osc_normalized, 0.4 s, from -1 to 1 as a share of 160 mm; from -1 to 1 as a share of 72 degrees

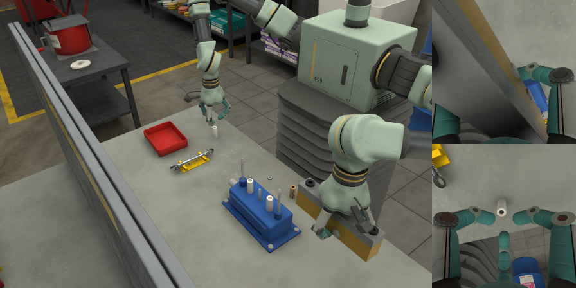R 345 -311 71, 0 0 -100, -73 -68 0, 30, tips 0 -23 132, 20 11 132, -20 12 132. L 465 352 185, 3 0 -100, 100 0 3, 27, tips 0 22 133, 19 -11 133, -18 -11 132. Base. Camera 893 621 777, -40 -69 -60, -83 55 -7

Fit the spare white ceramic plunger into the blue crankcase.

[0.009, 0.014, -0.062, 0.000, 0.000, 0.000, 0.58, 0.000, 0.000, 0.000, 0.000, 0.000, 0.000, 0.000, 0.000, 0.000, 0.000, 0.000, 0.000, 0.000, 0.000, 0.000, 0.83, 0.000, 0.000, 0.000, -0.001, 0.001, -0.006, 0.000, 0.000, 0.000, 0.000, 0.000, 0.000]
